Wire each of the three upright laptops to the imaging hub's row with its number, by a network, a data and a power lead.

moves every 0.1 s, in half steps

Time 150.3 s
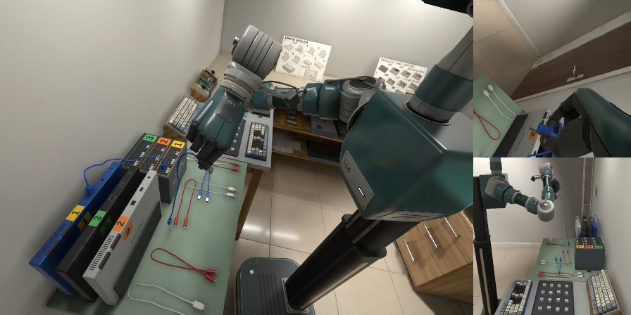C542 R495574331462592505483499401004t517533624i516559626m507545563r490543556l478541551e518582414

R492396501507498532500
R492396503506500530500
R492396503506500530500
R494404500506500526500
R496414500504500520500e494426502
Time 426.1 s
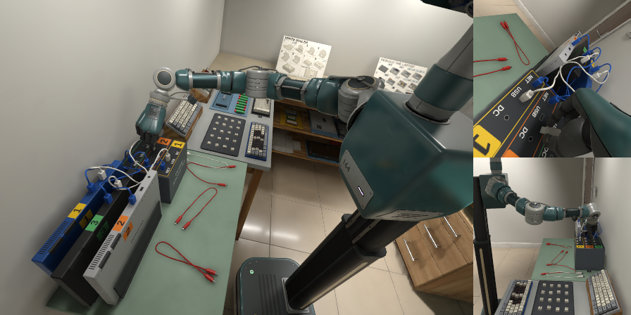C542 R447631398483599501494500400003t513535624i516561626m506544564r490542557l478541552e534580436

R508510499501496488500
R504512500
R502510500500500498500
R502508498
R502508498
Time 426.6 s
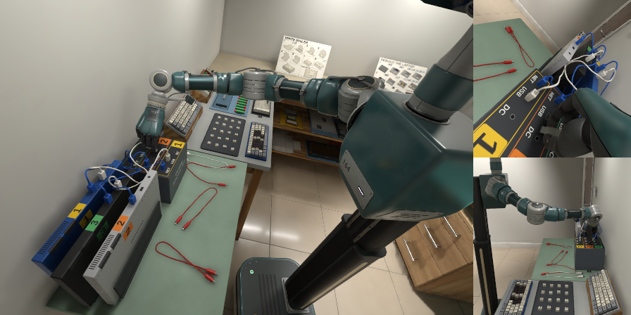C542 R448634398489599501495500400003t512535624i516560626m506544566r490541559l479540553e531580434

R500510498
Rt501508498i502491498
R502504498t500509497i501490497m500500499r499501499
Rt500511497i501489497m500500498r499501498l500501499
Rt501512496i502489496
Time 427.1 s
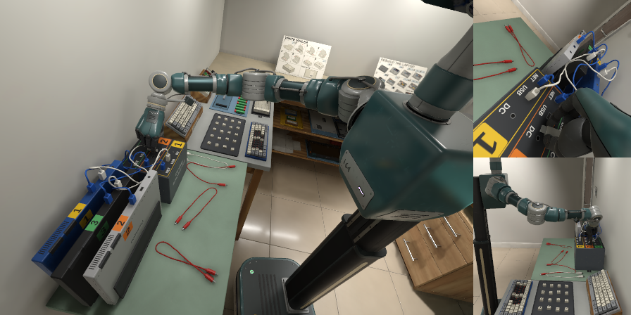C542 R448635398489599501495500400002t511535624i516559626m506544565r490542558l479541553e531581433

Rt501513496i502488496m500500498r500501498l500501499
hold
Rt502512496l500500499
Rm500501499
hold
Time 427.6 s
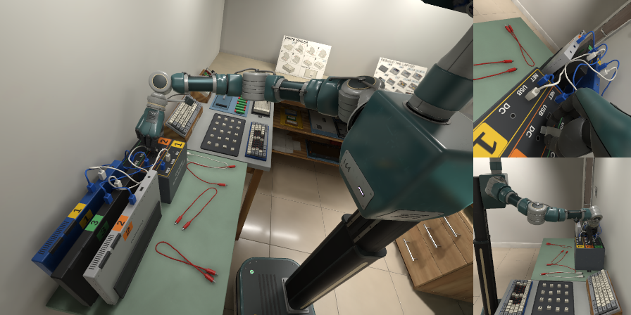C542 R448635398489599501495500400002t510535624i516559626m506545563r490543556l478541551e531581433

Rt502509497i502491497
Rt501503499i501497499m500499500
Rt500499500i500501500
Rt500499500i499501500
Rt500498500i499502500
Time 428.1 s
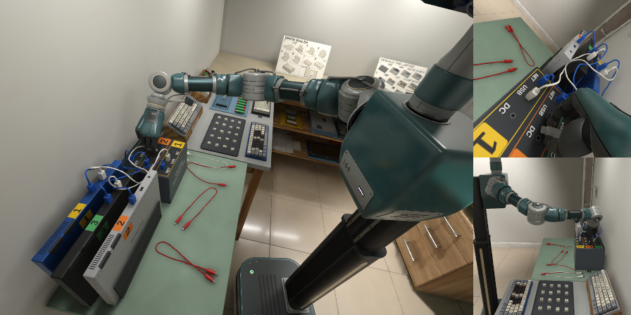C542 R447635398489599501495500400004t509533624i516560626m506544563r490543556l478541551e531581433

Rt500498500i499503500
Rt501495500i499506500m500500502r500499502l500500501
Rt503496500i499507500m500500504l500499503
Rt504497500m500499504r500498506
Rt504499500i500504500m500499507r500499504l501498505
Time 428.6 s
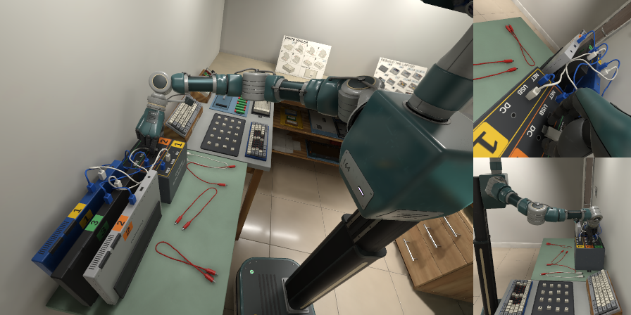C542 R448635398489599501495500400012t512528624i515566625m506544566r490542559l478541553e531581433

R502498498500498500500i500503500m500500505l501500503
R502498498498486506500m500501504r500500502l500501503
R500500498499472512500i500501500m500500502r500500502l500500502
R498500498497466516500i500498500m500500502r500500502l500500502
R494500496497466516500i500497500m500500502r500500502
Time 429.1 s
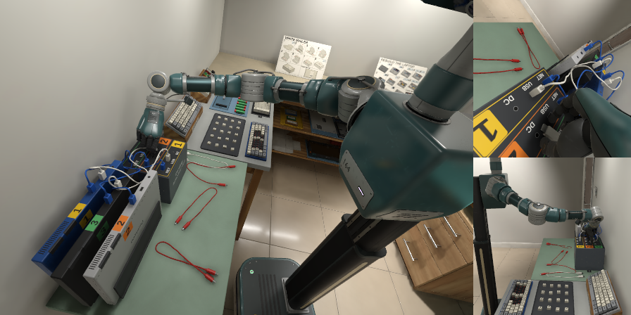C542 R447635398482598497512499401013t515528624i515569625m507543572r490541563l478540558e530581431

R492500497497468516500i500497500r500500502l501500501
R492500497499470514500
R498500498499482508500r500499501
R502500498500494504500i500499500l500499501
hold
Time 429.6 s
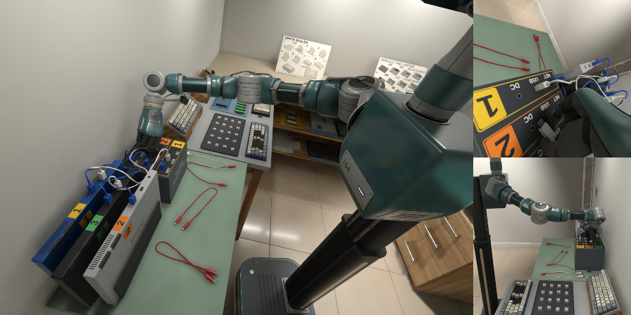C542 R445635398473596491532500405012t515528624i515566625m507544574r490540566l479540559e527582428

hold
R498500500500510496500i499499500
R494500500497522490500
R494502498497528488500
R494502498497526490500t501503500i501495499e498496498
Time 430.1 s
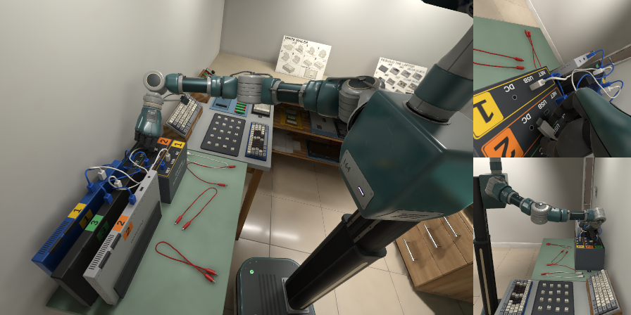C542 R444635398477597492519497402011t515529624i515565625m507544574r490540566l478539560e527582428

R498502498498516494500t500499501i500501500
Ri500501500
Rt501497501
Ri500501500
Rt501501500i500498500
Rt500504500i500496500
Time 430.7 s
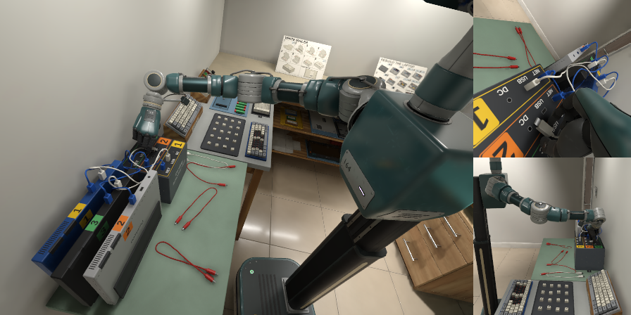C542 R443635398479598493512496401010t515529624i515565625m507544574r490540566l478539560e527581428

hold
Rt500504500i500496500
Rt500504500i500496500
Rt501505500i501496500
Rt501501500i500499500
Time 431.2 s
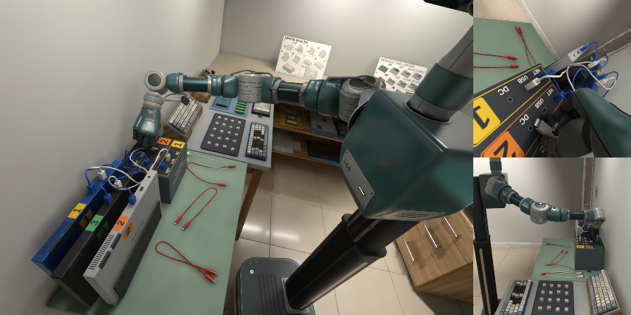C542 R443635399479598493512496401005t514532625i516560626m507544574r490540566l478539560e527581428

Rt501505498i501496498l501500499
Rt501509497i501491497m500500497r500500498l501500497
Rt502512496i502489496r500500497
Rm500500497r500500497l501500497
Rt502511497m500500497r500500497l501500497
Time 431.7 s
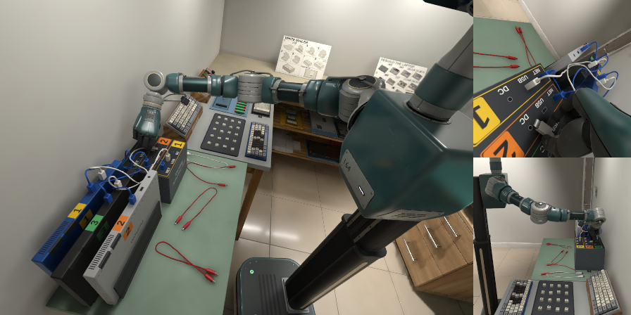C542 R443635399479598493512496401003t514533624i516558625m507544571r490540563l479539557e527581428

Ri501491497m500500497r500500497
Rm500500497r500500497l500500498
Rm500500497r500501497l500500498
R504502496500502500500
R505502494502514496500m500500497r500501498l500501498
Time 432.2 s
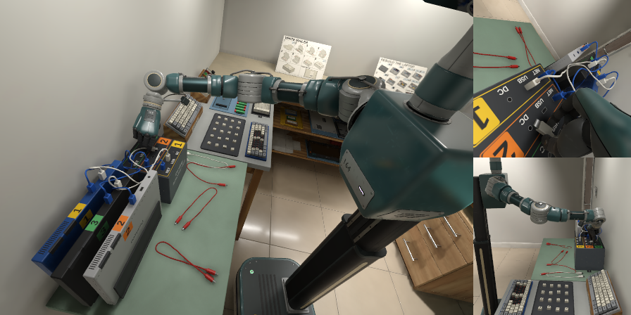C542 R443635398479598493512496401004t514533624i516558625m507544566r490540559l479539553e527581428

R507502493501528492500
R509502493501536488500t503510497i501492497m500500497r500501498
R509502493501536486500
R509502493499534486500m500501499r499501499l500501499
R509500493499534486500t504509498r499501499
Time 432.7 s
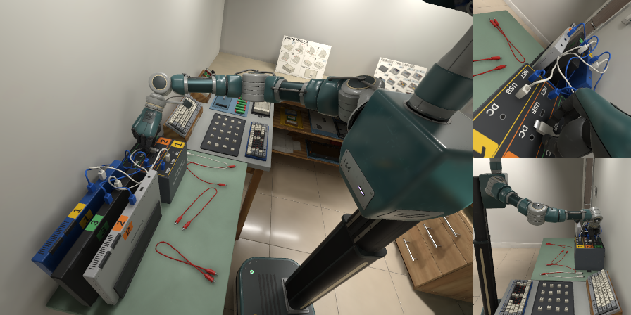C542 R444636397488599499483497401003t513534623i516559625m507545563r490541557l479540552e531582433

R510500495497534484500r499502499
R510502497495532482500l500501500
R510502497492532481500
R512502497490532481500e502498506
R512502497488532479500e502496506
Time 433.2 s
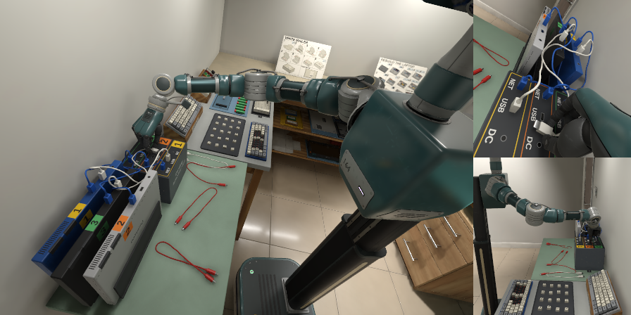C542 R446636397504600495455497411004t513534624i516559625m507545563r489543556l478542551e533581435

R512502497488530477500
R510502499488528477500
R510502499486528477500
R510504499486524477500
R510504499486520479500
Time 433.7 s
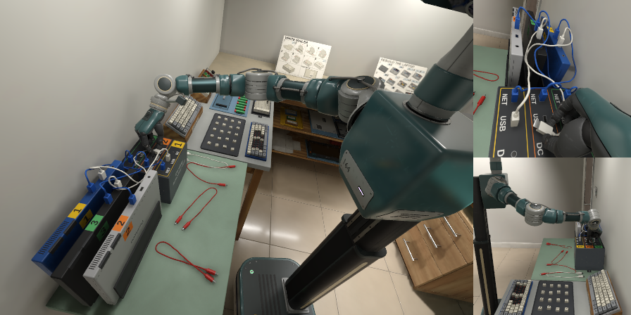C542 R449635397521596480434499425003t514534624i516559625m507545563r489543556l478542551e534581435

R508504499486518479500
R508506499484518479500
R508506499482516479500
R508506499480514482500
R508506499476512482500
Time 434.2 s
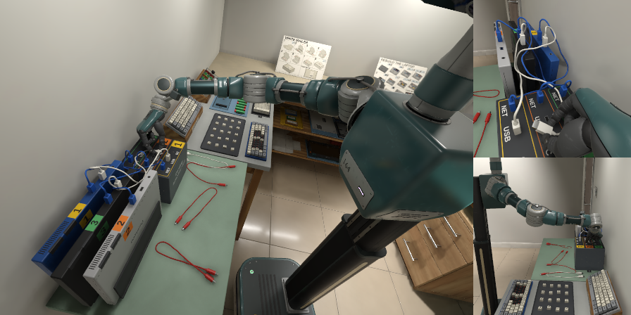C542 R450636397533587463423501436003t515534624i516559625m507545563r489543556l478542551e532583433

R508506501476510482500
R506508500475508484500
R506508500477506486500
R506506498485502491500
R508504495494500496500
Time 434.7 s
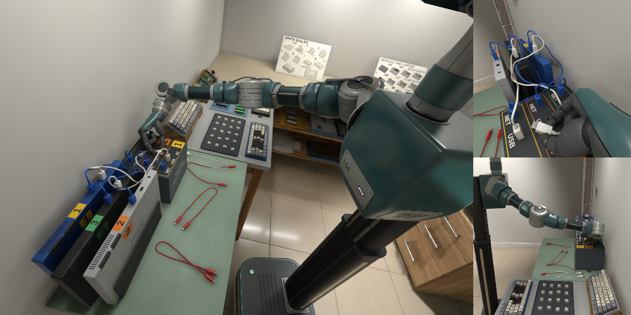C542 R451636397540573444419499441003t516534624i516559625m507545563r489543556l478542551e529586427

hold
hold
R504494498506498502500t500510497i502488496
R504486496510498505500t501515495i503483494
R504478496513496511500t501513496i503485495
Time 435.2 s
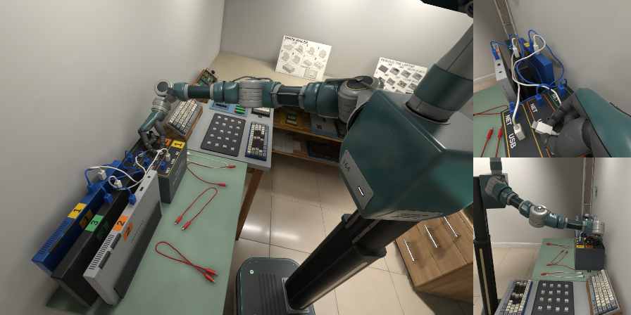C542 R451635397540575447420500440003t516534624i516559625m507545563r489543556l478542551e530586429

R506476496515494515500t501508498i502491497
R502474494520490518500t501506498i501493498
R500476494522488522500
R499480492522486522500e503476516
R500484494520486518500e503480510
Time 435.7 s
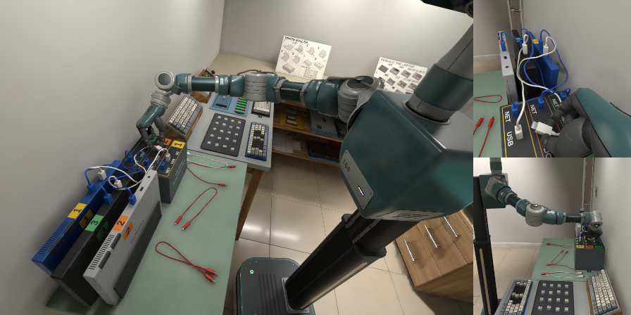C542 R450630396530588464426498433004t515533624i516559625m507545563r489543556l478542551e533581435

R500486496518488519500
R500488496518488519500
R500488494518488519500
R500490494518486519500
R500490494518486521500
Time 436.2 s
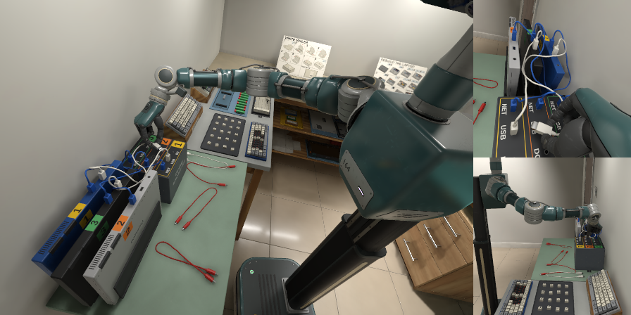C542 R449628396518597482434499425004t516533624i516559625m507545563r489543556l478542551e535578438

R499490492518486521500
R500492494518488519500
R500492494516488519500
R498492494514488519500
R498492494512490519500
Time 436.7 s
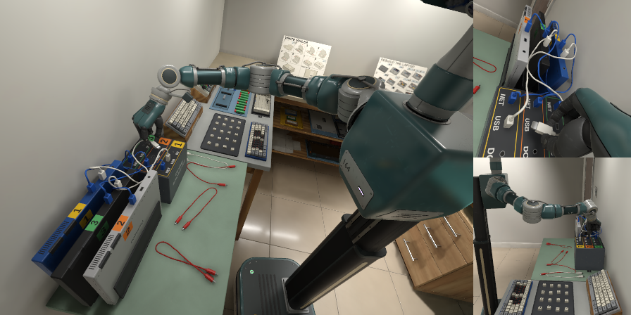C542 R447626396502600498444500417004t516533624i516559625m507545563r489543556l478542551e537577440

R498492494512490519500
R498494496510490519500
R496494494508488519500
R496494494507488517500
R496494494507488517500
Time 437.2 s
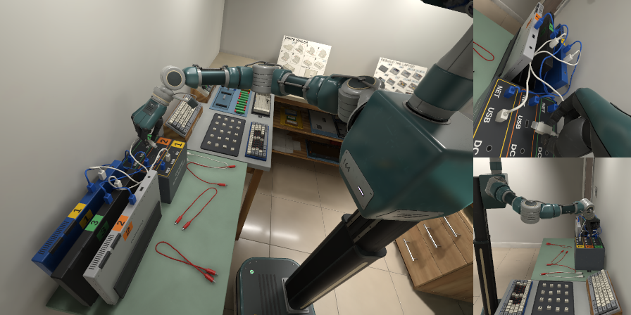C542 R445625396486599506451498413004t516533624i516559625m507545563r489543556l478542551e539577442

R496496494507488517500
R496496494505488518500
R496496494505488518500e504498504
R496496496505488518500
R496496496505488518500
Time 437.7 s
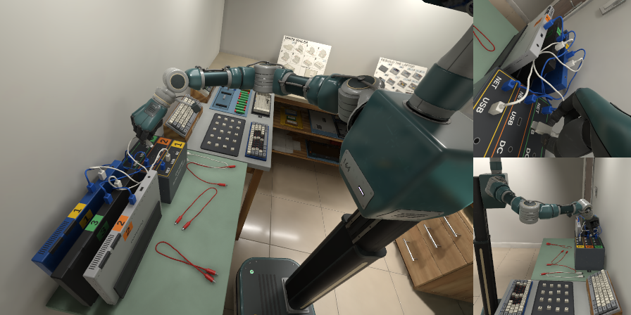C542 R442624395468594509463497407004t516533624i516559625m507545563r489543556l478542551e540576443

R496498494503488518500t500507498
R496496494504488520500
R496498494506490520500
R496500496506492520500
R498500494504492520500
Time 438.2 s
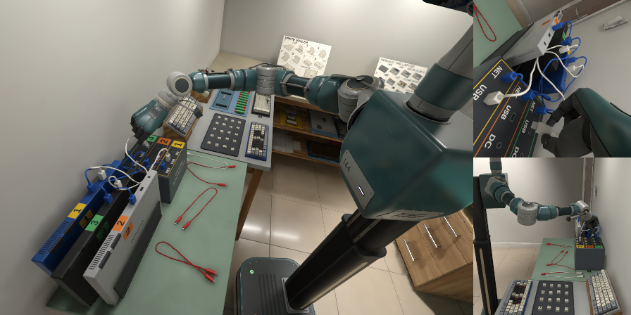C542 R440623394452587509473495404004t515533624i516559625m507545563r489543556l478542551e543578444

R498500496504492520500
R498500496504494520500
R500502494504496522500
R500504494504496522500
R500504496504496522500
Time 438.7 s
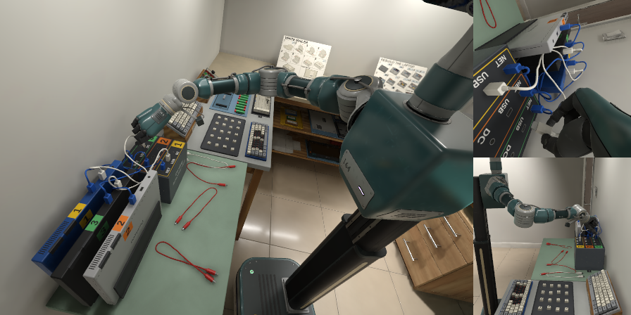C542 R438624394436576509479494402004t515533624i516559625m507545563r489543556l478542551e546580446

R500504496502498524500
R500504496502498524500
R500504496504498524500
R500504494504498524500
R502508494504498524500
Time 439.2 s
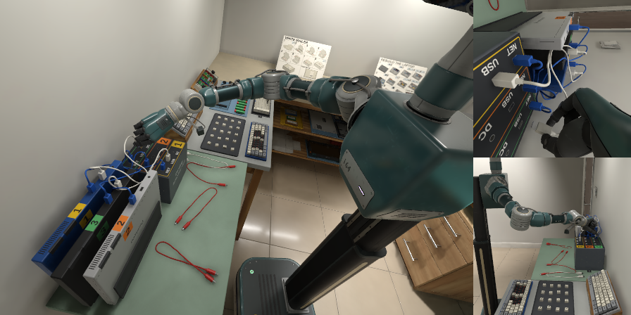C542 R436625393421561510482493402004t515533624i516559625m507545563r489543556l478542551e550584447

R502508496504498524500
R502506496504498524500
R502504494504500524500e508512499
R502502494503500516500
hold
